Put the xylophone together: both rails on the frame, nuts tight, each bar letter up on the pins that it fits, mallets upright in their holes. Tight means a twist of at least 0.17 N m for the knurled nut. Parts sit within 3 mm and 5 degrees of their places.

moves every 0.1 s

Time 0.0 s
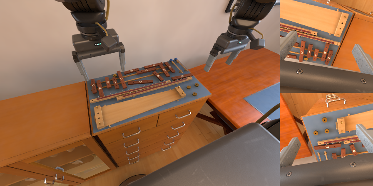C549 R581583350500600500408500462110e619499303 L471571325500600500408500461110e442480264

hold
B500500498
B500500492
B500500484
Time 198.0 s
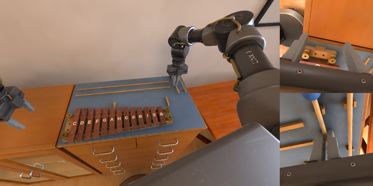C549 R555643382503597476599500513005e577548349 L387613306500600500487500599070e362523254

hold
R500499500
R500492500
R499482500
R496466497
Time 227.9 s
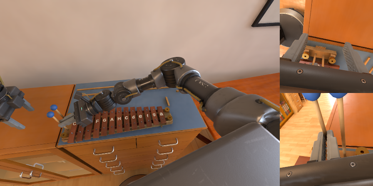C549 R415623305412525460459499591005e535585344 L387613306500600500487500599070e362523254

hold
hold
R501499501
R506499503
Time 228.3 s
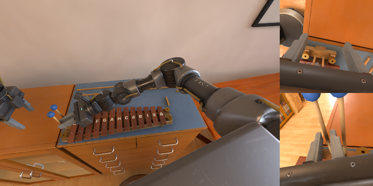C549 R415623305412525460459500591015e535585344 L387613306500600500487500599070e362523254

R513498506500500500507
R522493510e521489508
R529486513500500500520
R533477515
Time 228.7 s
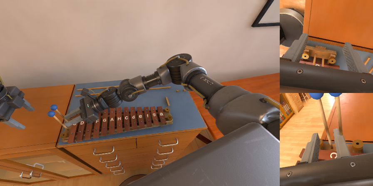C549 R423621308412525460459500591035e543581346 L387613306500600500487500599070e362523254

R533473514500499500505
R526476511
R516484507
R507492503
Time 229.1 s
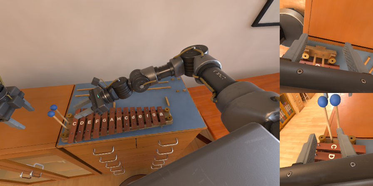C549 R433612313412525460459500591040e554574349 L387613306500600500487500599070e362523254

hold
hold
hold
hold
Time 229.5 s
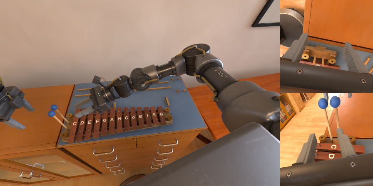C549 R434611313412525460458500591040e555574349 L387613306500600500487500599070e362523254

hold
hold
hold
hold
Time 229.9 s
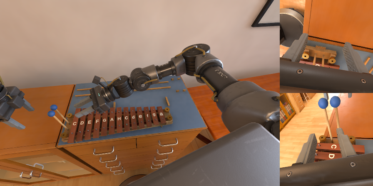C549 R434611313412525460458500591040e555574349 L387613306500600500487500599070e362523254

hold
hold
hold
hold
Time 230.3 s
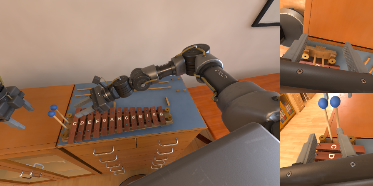C549 R434611313412525460458500591040e555574349 L387613306500600500487500599070e362523254

done
